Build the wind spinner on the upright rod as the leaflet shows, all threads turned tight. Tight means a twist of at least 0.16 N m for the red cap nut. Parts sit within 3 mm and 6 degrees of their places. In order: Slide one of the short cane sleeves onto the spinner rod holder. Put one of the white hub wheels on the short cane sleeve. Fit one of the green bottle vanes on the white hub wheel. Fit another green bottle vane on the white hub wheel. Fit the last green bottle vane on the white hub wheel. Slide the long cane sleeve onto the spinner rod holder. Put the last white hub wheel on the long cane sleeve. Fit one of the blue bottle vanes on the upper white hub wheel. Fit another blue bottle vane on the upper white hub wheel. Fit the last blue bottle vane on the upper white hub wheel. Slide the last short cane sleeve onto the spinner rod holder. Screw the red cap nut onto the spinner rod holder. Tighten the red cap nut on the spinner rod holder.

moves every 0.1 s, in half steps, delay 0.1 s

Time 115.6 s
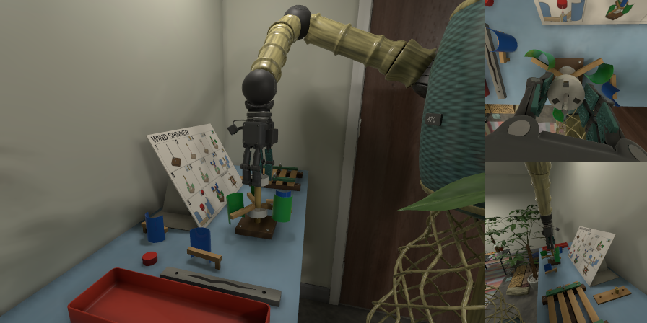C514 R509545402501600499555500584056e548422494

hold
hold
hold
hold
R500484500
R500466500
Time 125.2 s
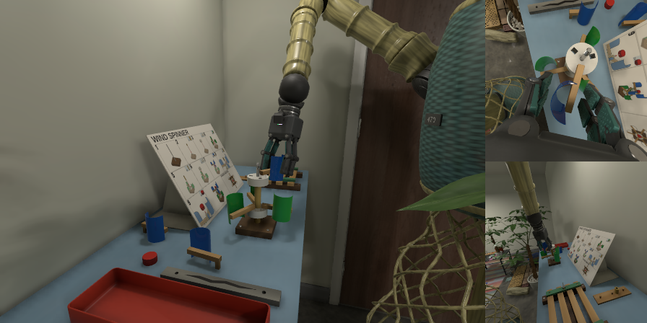C514 R522541412479595476431503572058e568398499

hold
R504484504
R508466508
R512446512e543480533
R510430512e553480542
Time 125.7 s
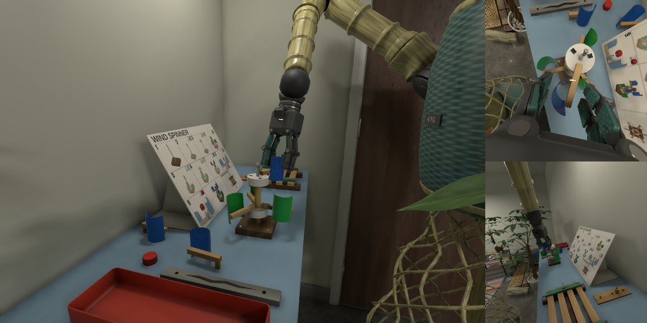C514 R523536413479595476431503572058e571396501

R482424495500504502500e537482523
R451436470500512502500e506486488
R420476449496524504500
R404518441494536508500
R406542445494542510500e441472352
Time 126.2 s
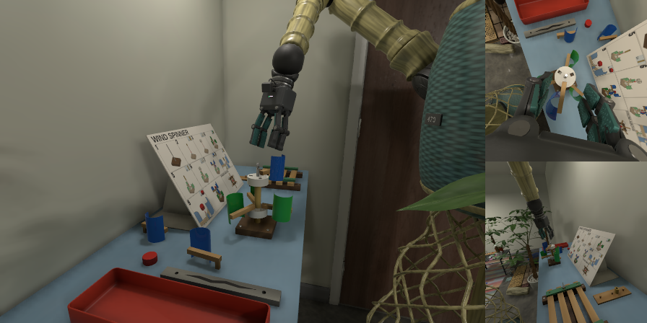C514 R512523407474594477441503581058e576391501

R420544451494542512500e445486362
R423546455496542514500e439518400
R421550457496544514500e431546424
R415556457496546514500e428562432
R410560453497548518500e425574423
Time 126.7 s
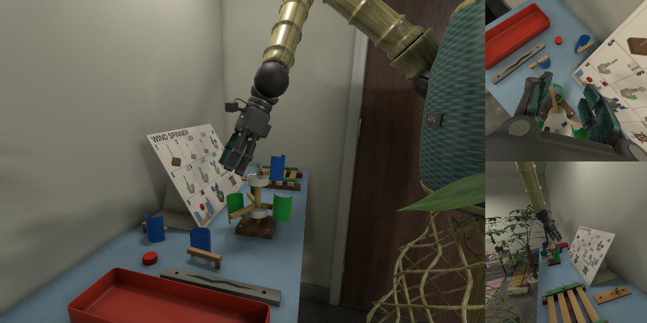C514 R488536395456589489478502598058e559393470

R404562449501552520508e423584409
R404564451501554520500
R403564455501554518500
R415554467503546516500e455580402
R431542482506536514500e467570425
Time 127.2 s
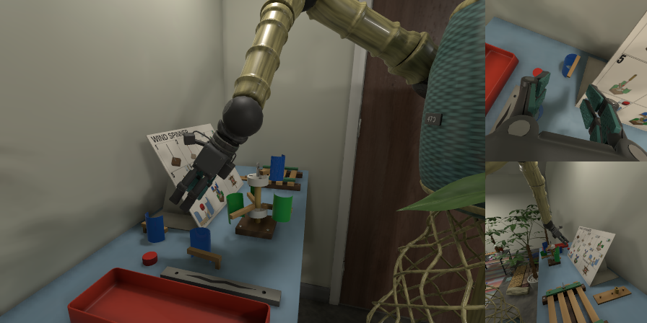C514 R462552383443581515526500597066e540414445

R450528500504524510500e479548459
R466516513502512506500
R482508513
hold
hold
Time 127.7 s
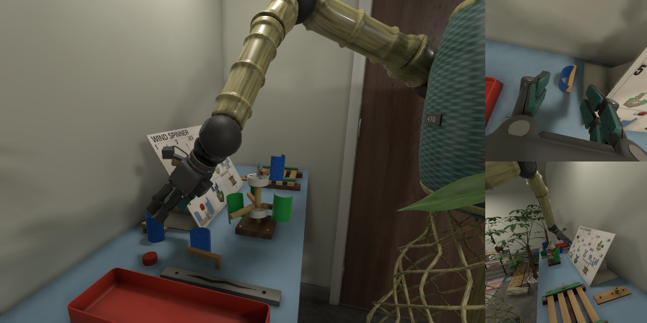C514 R452558383442577526540500592066e535426435

hold
hold
hold
hold
R486516508500502500480
R469534515500504500500
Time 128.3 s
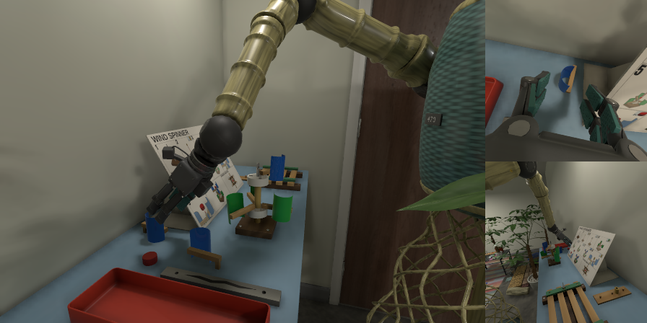C514 R452558383441577526540500592066e535426435

R459548519500504500500e482548503
R459550519e480554505
R465544517
R471538515498500502500
R478530511
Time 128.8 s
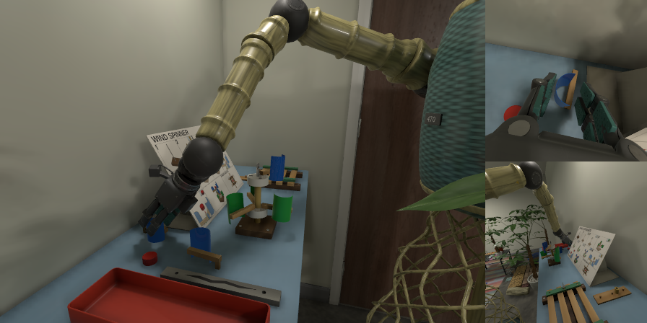C514 R442570388442577527542500591046e530438435

R484520507
R492510504
hold
hold
R502500500500500500486
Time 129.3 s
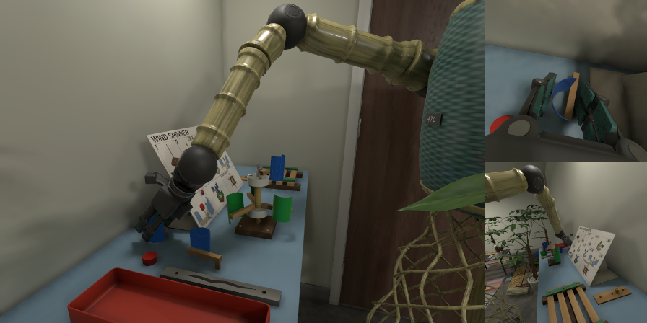C514 R439574390442577527542501591046e529443435

hold
hold
hold
hold
hold
R500484498500500500497
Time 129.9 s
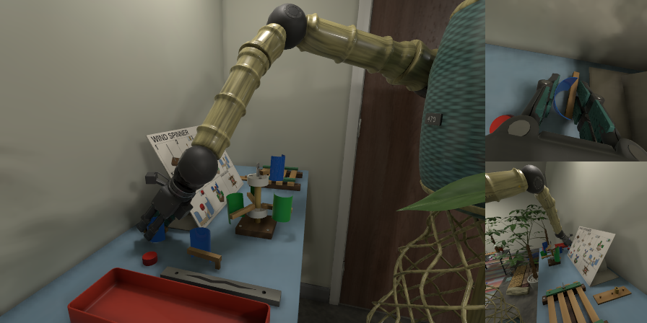C514 R439574390442577527542501591034e529443435

R504470496e506480506
R524460491e510466504
R549458482e514454498
R571450470e520440491
R587446465502504500500e527434483
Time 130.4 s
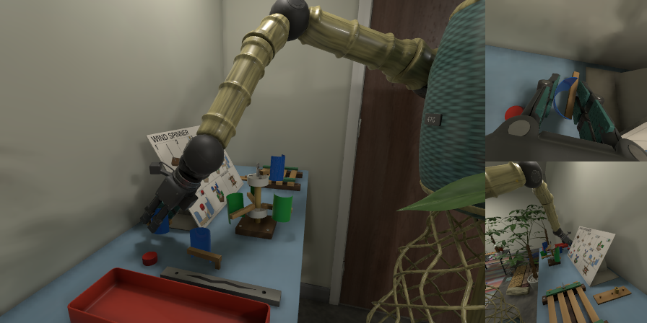C514 R444566388441577527542501591034e531435435

R597444467500516498500e529436475
R601448473500530498500e527444469
R603450480500542498500e525454465
R605454486500550498500e523462465
R606454492500554498500e523464469
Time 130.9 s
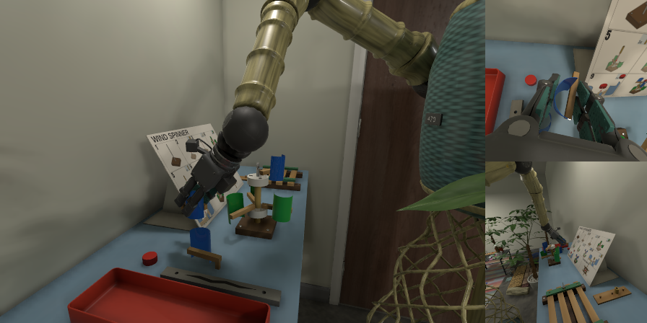C514 R470552380448577538559501581034e539418429

R608454496500554498500e523466475
R608458498500554498500e521470479
R602460497502552498500e519474483
R586466497502546496500e514480488
R572472498500540496500e510484494
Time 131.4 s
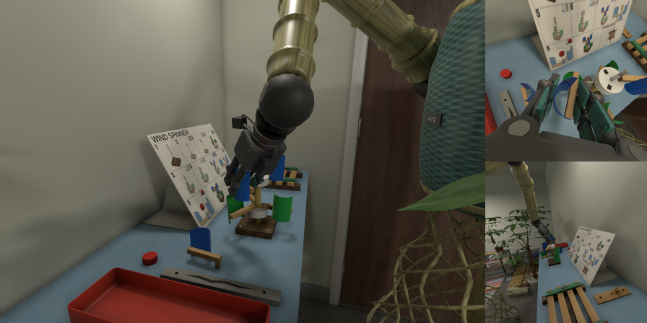C514 R499539378471577557590501544034e545409423

R552482500500526498500e508488498
R534488501500514500500e506492498
R516494499
hold
R500500500502500498500
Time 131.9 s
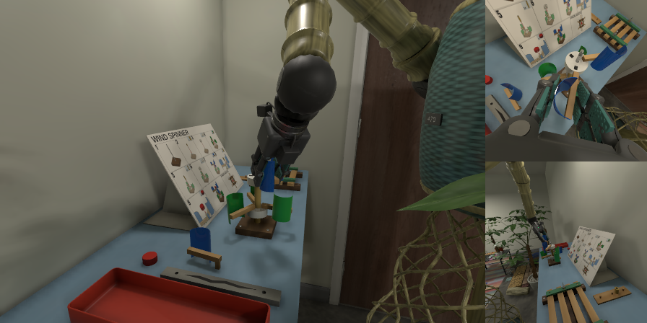C514 R511534378483577562597501525034e547405422

R500500500
hold
hold
hold
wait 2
R495500518
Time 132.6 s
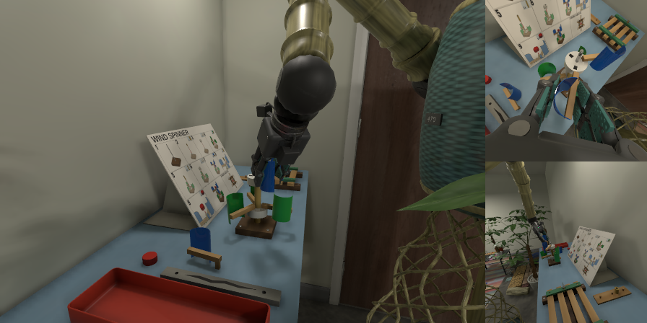C514 R511534378484576563597500525034e547405422

R491500534500502502500
R491498540500502504500
R493498532e501494520
R495496518e499500516
R498498506502502500500
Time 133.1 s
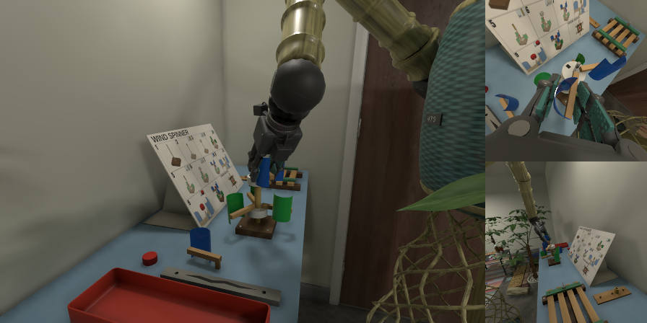C514 R509534386483576563597502524034e548403426

R500500502
R500504500
R500506500
hold
R500504502
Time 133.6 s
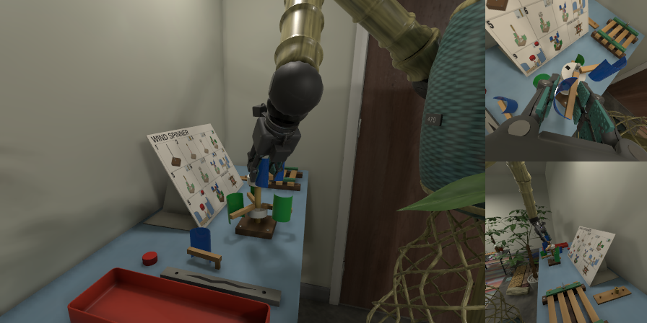C514 R509535386484576563597502523034e548404427

R500504502
R500506500
R500510500
R500514500
R500512500
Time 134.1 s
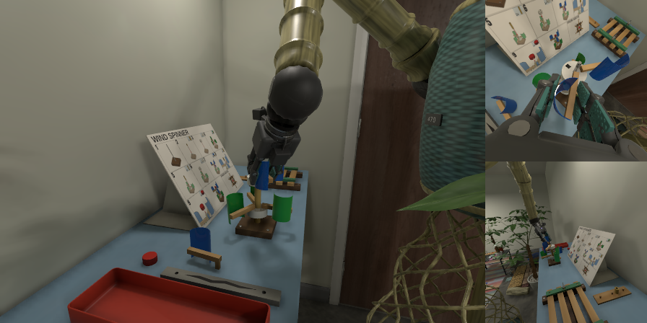C514 R509537386484576563597502523034e547405426

R500510500
R500508500
hold
hold
hold
hold
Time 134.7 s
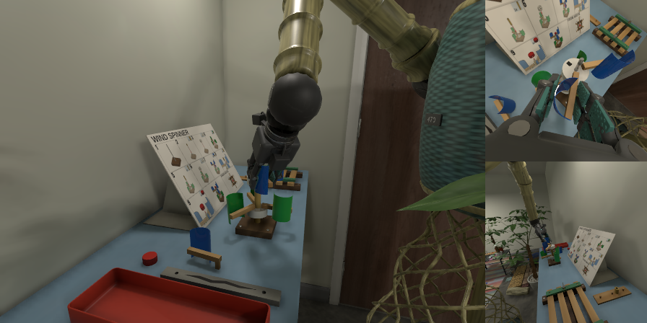C514 R509539386484576563597502523034e546406425

R500500500500500500524
hold
hold
hold
hold
